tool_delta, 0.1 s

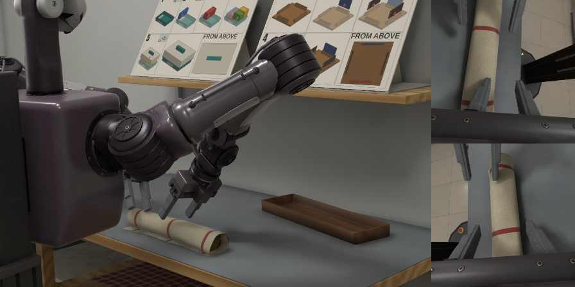R -107 457 1630, -51 79 35, 73 17 66, 70. L -202 451 1689, 17 80 -57, -71 -30 -64, 37. Base. Camera 521, -1 18 98, 100 4 0

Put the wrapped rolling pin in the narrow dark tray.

R491500512500500500500 L497499504499499499501 B500500500
